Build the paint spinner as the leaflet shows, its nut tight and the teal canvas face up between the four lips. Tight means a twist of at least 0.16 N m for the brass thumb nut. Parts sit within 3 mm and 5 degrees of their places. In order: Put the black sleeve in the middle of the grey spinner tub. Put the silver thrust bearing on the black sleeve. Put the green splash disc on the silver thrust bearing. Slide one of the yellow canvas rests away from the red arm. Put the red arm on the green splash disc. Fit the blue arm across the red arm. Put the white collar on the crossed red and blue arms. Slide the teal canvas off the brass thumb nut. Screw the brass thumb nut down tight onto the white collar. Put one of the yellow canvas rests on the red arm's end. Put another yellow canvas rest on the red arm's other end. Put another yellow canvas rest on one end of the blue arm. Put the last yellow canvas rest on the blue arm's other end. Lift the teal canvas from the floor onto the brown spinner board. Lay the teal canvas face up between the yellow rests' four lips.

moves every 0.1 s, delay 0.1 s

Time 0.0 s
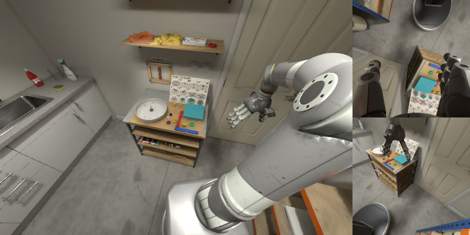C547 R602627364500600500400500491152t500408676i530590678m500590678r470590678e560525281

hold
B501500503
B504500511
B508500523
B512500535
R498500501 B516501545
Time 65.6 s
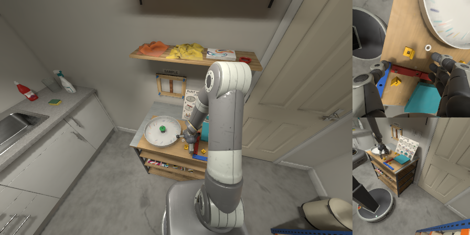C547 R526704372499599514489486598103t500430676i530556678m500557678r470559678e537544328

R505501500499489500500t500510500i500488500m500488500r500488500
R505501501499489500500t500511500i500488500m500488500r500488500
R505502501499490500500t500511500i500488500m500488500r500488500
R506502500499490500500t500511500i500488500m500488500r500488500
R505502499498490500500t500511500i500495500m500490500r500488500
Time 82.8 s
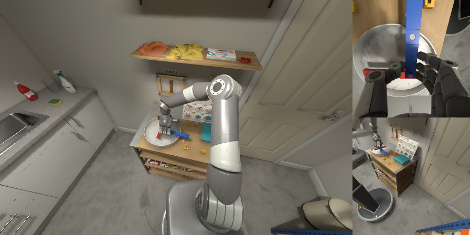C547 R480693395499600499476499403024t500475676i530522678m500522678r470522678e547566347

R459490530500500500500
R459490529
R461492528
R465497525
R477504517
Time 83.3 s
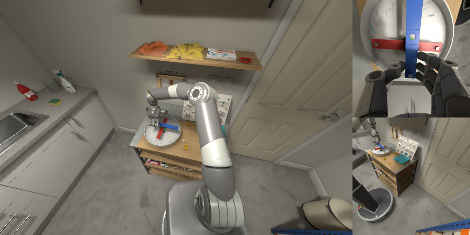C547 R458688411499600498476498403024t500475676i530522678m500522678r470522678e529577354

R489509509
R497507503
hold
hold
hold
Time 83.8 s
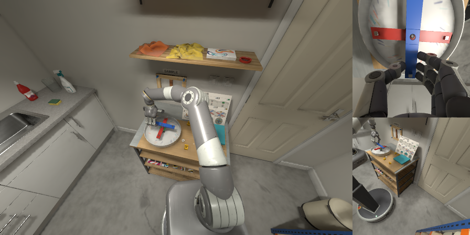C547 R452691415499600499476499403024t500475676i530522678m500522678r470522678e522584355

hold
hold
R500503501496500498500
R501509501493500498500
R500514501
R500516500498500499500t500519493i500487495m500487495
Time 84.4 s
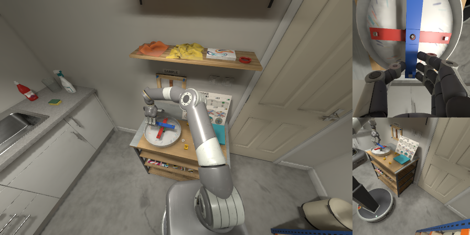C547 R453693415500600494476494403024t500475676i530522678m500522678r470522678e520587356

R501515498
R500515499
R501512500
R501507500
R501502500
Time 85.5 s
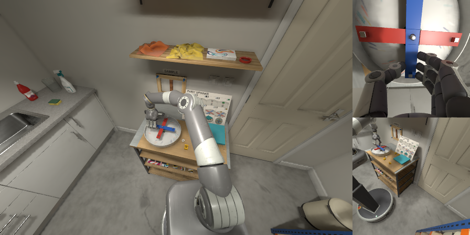C547 R453702415501600492476493403024t500474676i530522678m500522678r470522678e518594358

Rt500452507i500572498m500539506r500576495
Rt500437500i500585483m500552501r500587479
Rt500448494m500542496r500561475
Rt500472493i500530484m500530494
Rt500486495i500516489m500518495r500512491
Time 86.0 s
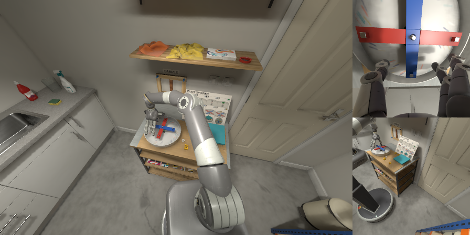C547 R453702415501600492476493403128t500421681i530606670m500573683r470612667e518594358

Rt500493497i500511491r500506495
R501499500t500500498i500507494m500499498
R501493500t500510499i500503497m500489499
R502487499m500489500
R506483497500501500500t500511500m500488500
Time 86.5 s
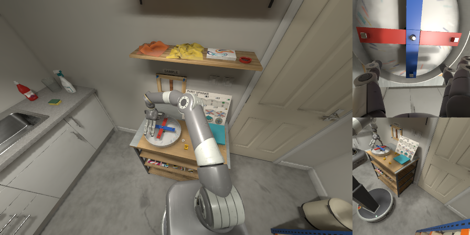C547 R453701415501600492476493403148t500413676i530621660m500584678r470625657e518593358

R511483495t500508500m500488500
R515488494500501500500t500507500m500488500e519486498
R518493492500502500500t500506499m500488500
R520497492t500506499m500488500
R521499491500502500500t500507499m500488500
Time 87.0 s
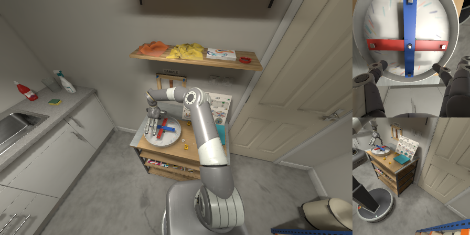C547 R459694412501600493474493404116t500426676i530621660m500566678r470625657e526585356

R521500491t500508500m500488500
R520501491499502501500t500509500m500488500
R520501491t500509500m500488494
R521500492500502500500t500510500m500488489
R521500492t500510500m500487483
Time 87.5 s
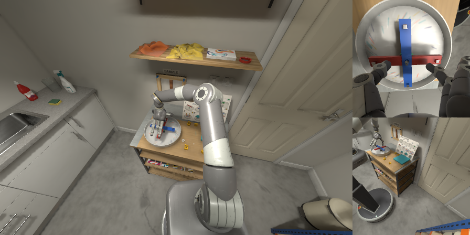C547 R471694407499600493471493405087t500437676i530621660m500547677r470625657e536578354

R521500491500502500500t500510500m500489487
R520501491499502500500t500510500m500489493
R520500491499502500500t500512492m500497498
R521501491500502500500t500512488m500495500
R521501491t500512484
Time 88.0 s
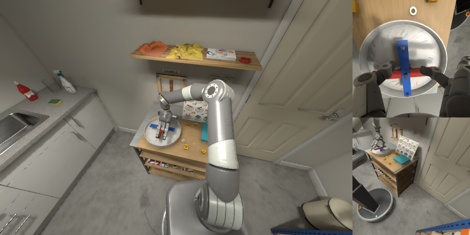C547 R482694403499600493467493406055t500451675i530621660m500530660r470625657e545573351

R521500492500501500500t500512488m500497500
R520500492500502500500t500509493e517495494
R520500491500502500500t500507497
R521501491499502500500t500496504i500503497m500497499
R520501491499502500500t500498503i500501499m500491496r500497502
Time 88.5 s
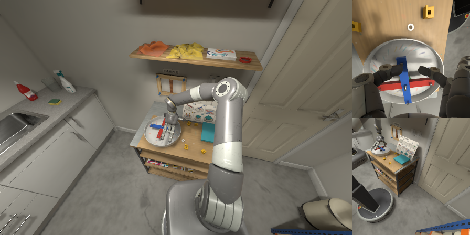C547 R494695398499600494464493407035t500469657i530621660m500527660r470625657e554569347

R520501491500502500500t500501500i500503497m500501500r500500499
R521500491500502500500t500505498i500505496m500503501r500501499
R521500491
R520502492500502500500t500503499
R519505492500502500500i500501499
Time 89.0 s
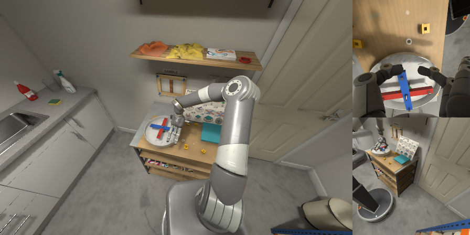C547 R505695393498600493461493408033t500470659i530623658m500526660r470625656e561565343

R518509492
R516513493500501500500
R512517495
R508520497500501500500
R504521498
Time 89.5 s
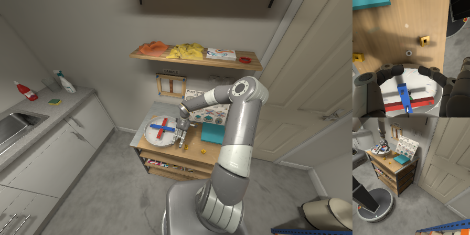C547 R514701389498600493459493409032t500471658i530625657m500526660r470625657e566565342

R502522499
R500520500
R500516500
R500509500
hold
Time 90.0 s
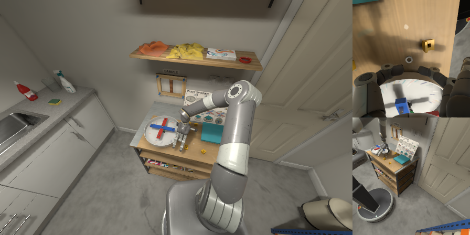C547 R515712389498600493458493409032t500471658i530625657m500526660r470625657e566571346

hold
hold
hold
R500506501
R501512501500500501500
R500519501
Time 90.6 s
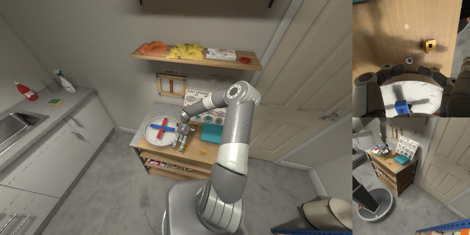C547 R515714389498600493458493410032t500471658i530625657m500526660r470625657e565572347

R500522501e501517509
R500519500
R501512500
R500505500
hold
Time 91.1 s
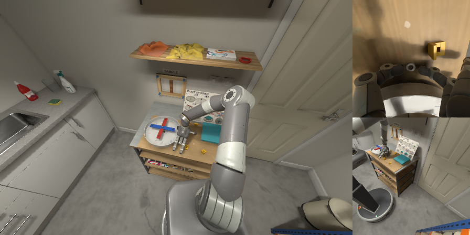C547 R516724389497600493458492410032t500471658i530625657m500526660r470625657e566580350

R500500500
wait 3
Rt500508500m500495500
Rt500510500
R500501500t500504500m500495500
Rt500502500m500495500
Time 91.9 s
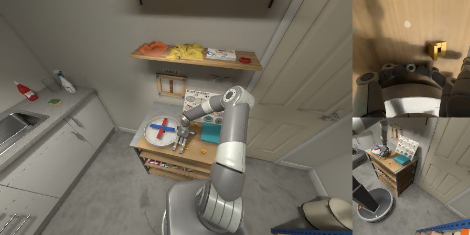C547 R516724389497600493458493409024t500476658i530625657m500523660r470625657e566580351

Rt500501500m500495500
Rt500502500
Rt500499499m500499500
Rt500501498i500498502m500497498r500497502
Ri500494505m500496498r500493506
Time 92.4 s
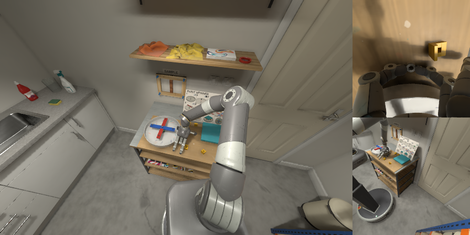C547 R516724389497600493458493409017t500478659i530625657m500519660r470625657e566580351

Ri500493506r500493506
Rt500503499i500492506m500496498r500492506
R500499500i500492506m500495498r500492506
Ri500492506r500492506
R500500500i500492505r500492505
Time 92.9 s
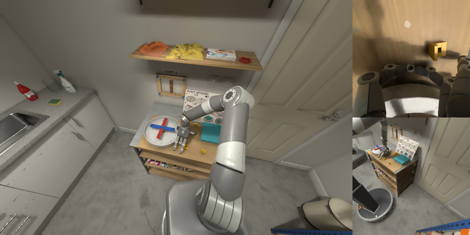C547 R516724389497600493458493409016t500478657i530615665m500517659r470615665e566580351

Rt500504499i500492505m500495498r500492505
Ri500492505r500492505
Ri500492505r500492505
Rt500503499i500493504r500492504
hold
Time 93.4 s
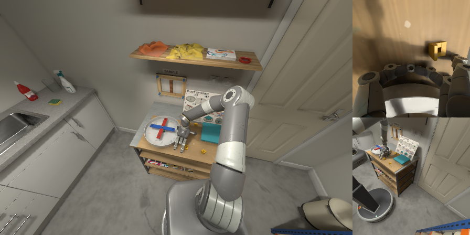C547 R516724389497600494458493409016t500479658i530603672m500518660r470603673e566580351

hold
Ri500497501r500495502
R500500500
R500499500i500497501
R500498501i500495502m500494497
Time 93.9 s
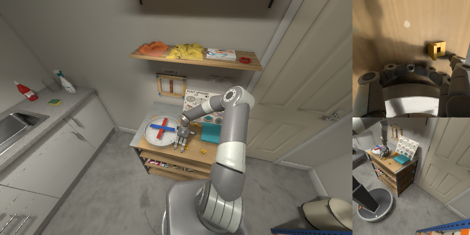C547 R515724389497600493458492410015t500479658i530600674m500518660r470598675e566580351

R500497501
R500494500
R500488500
R501476500
R501463500
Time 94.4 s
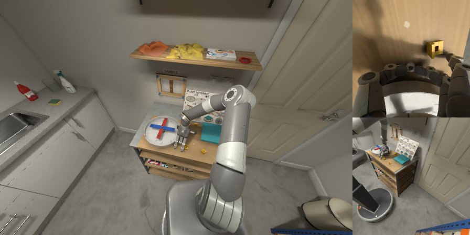C547 R515721389497600493458493409015t500479658i530595676m500517660r470595676e566578349

R496456501500501500500
R490456505500504500500
R479464510500508499500
R466476516500512499500
R457485520501515499500e474503510
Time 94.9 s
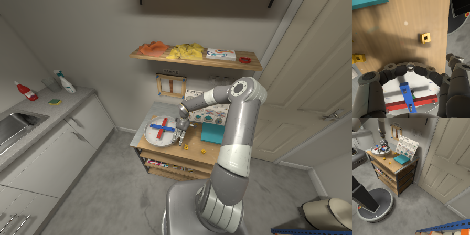C547 R511699392497600495452494412015t500478658i530595676m500517660r470595676e564564342

R453490521501517499500e470508513
R453491522501518500500
R452492522501518500500
R453494522501518499500
R456497521501517499500
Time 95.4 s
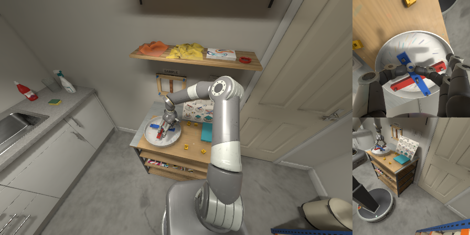C547 R486692403497600497427495432015t500478658i530595676m500517660r470595676e547568348

R465502516501513499500
R479509510501508500500
R491510504501503500500
hold
hold
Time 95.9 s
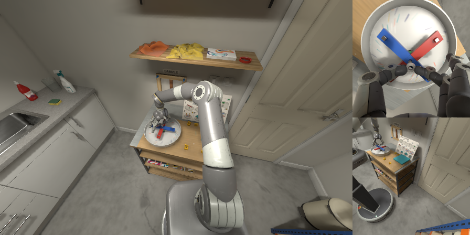C547 R470695410498600498414497449015t500478658i530595676m500517660r470595676e532575353

R500500500
hold
hold
hold
R501504500
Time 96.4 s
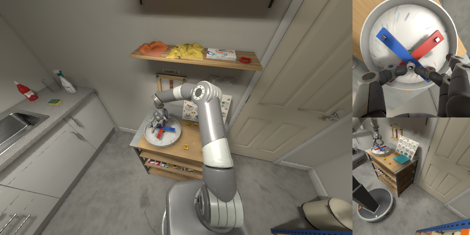C547 R470695411498600498414497449015t500479658i530595676m500517660r470595676e532575353

R502510500501500500500
R501514500
R500513500
R500511500
R500508500
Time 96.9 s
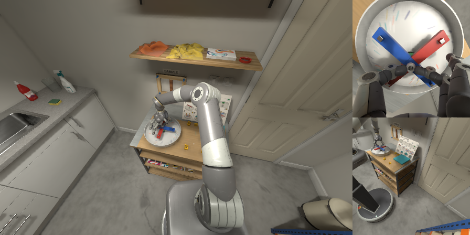C547 R470701411498600499414498449015t500479658i530595676m500517660r470595676e532578354

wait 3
R501500500
hold
R501500500
hold
hold
Rt500502499m500497499
R501499500t500499500m500499500
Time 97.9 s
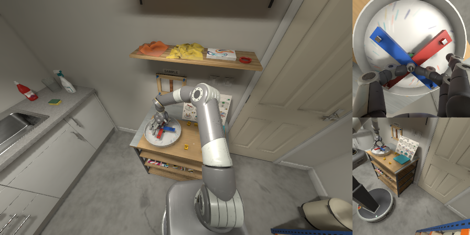C547 R470702411498600499414498449015t500479658i530595676m500517660r470595676e532579354

Rt500498500m500502500
R501500500t500497500m500503500
Rt500495500m500504500
Rt500494500i500508496m500507500r500508496
Ri500517491m500506500r500516491
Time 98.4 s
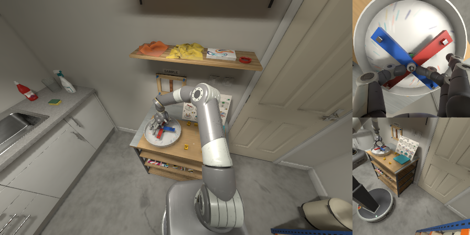C547 R470702411498600499414498449022t500475658i530595676m500521660r470595676e532579354

Ri500517491r500517490
Ri500516489r500516490
Ri500514489m500501500r500512491
R499500500i500511491r500510492
Rr500508494
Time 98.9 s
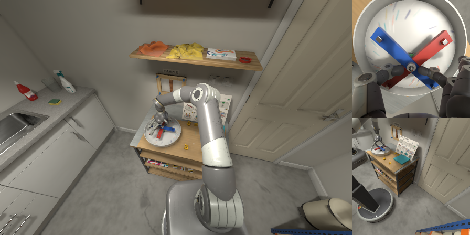C547 R470702411498600499414498449031t500471658i530619661m500526660r470618662e532579354

Ri500504497
hold
hold
R500493500t500492500m500508500
R502484499500501500500t500489507m500517513
R509476499500502500500t500480516m500522517
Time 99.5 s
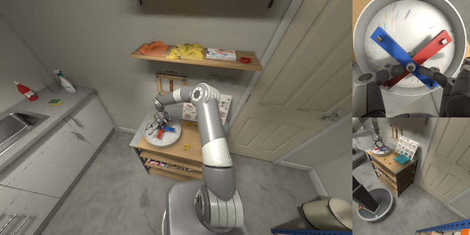C547 R470701411498600499414498449034t500470658i530625657m500528660r470625657e532578354

R519474498500504500500t500476516m500526514
R533483498500506500500t500473511m500526507e525482491
R543494497500508500500t500472504m500526502e530487492
R550502497499510500500t500469501m500523501
R552506496499510500500t500474500m500523500
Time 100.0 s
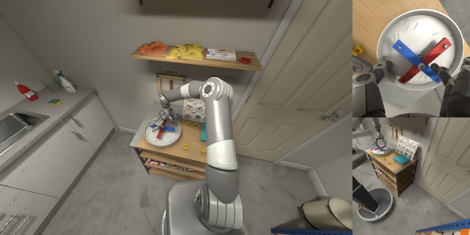C547 R484692410498600500410498457108t500435677i530625657m500567679r470625657e542569349

R553506496500510500500t500482500
R553506495500510500500m500509499
R552506496500511499500t500496499
R552507496500511499500
R552506496499510500500
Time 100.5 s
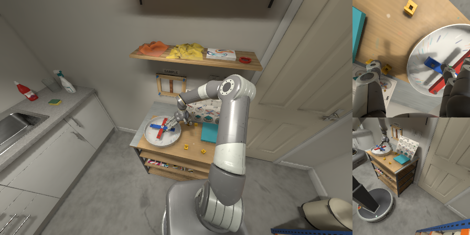C547 R513695408498600501403498476152t500409677i530625657m500590678r470625657e557563344

R553506497499510500500
R553507496500510499500e525500490
R552506496500510499500
R552506496500510499500
R552506496500510499500
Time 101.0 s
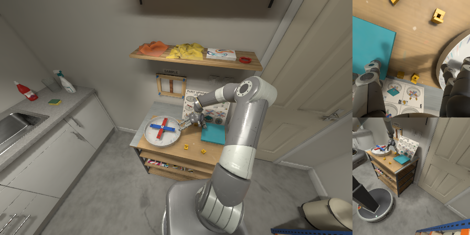C547 R542698405499600500400499496152t500408676i530625657m500591678r470625657e571563338

R552506496500510500500
R552506497500510500500
R552506497500510499500
R547506497500510499500
R536505497500508499500
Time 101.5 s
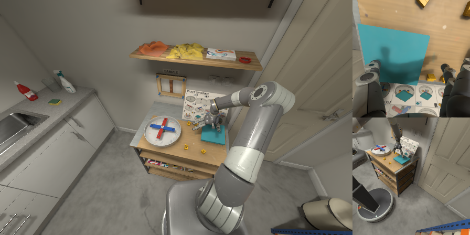C547 R571702404499600501401499515152t500408676i530625657m500591678r470625657e583564332

R524503498500505500500
R511501499
hold
hold
hold
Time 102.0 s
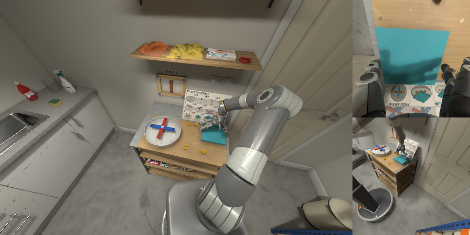C547 R583703403499600501403499524152t500408676i530625657m500591678r470625657e587566331

hold
Rt500498499m500502499
Rt500491495i500498501m500509496r500498501
Rt500481487i500496502m500519489r500499499
Rt500475482i500495502m500523485r500496501
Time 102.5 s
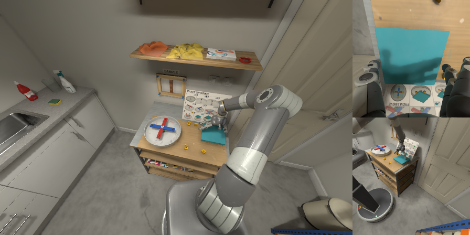C547 R583703403499600501403499524152t500404674i530623658m500596676r470623658e587566331

Rt500479484m500520486r500496502
Rt500487489r500497502
hold
hold
hold
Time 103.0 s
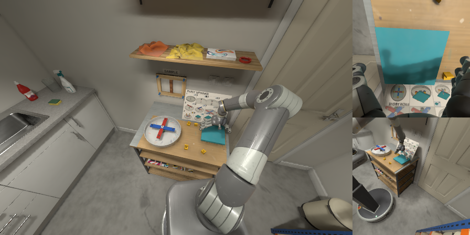C547 R583703403499600501403499523152t500381656i530619660m500618660r470619660e587566331

R500505500
R500511500499500499500e503508505
R500518501e503513508
R500524501
R500523500
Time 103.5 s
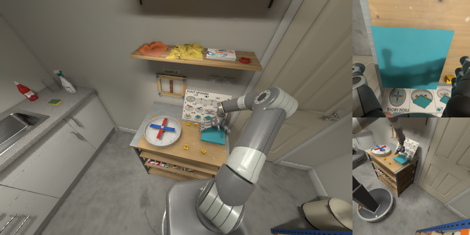C547 R583709403500600500403500524152t500380656i530619660m500619660r470619660e588570333

R500518500
R499514500
R499512500
R500507499
hold
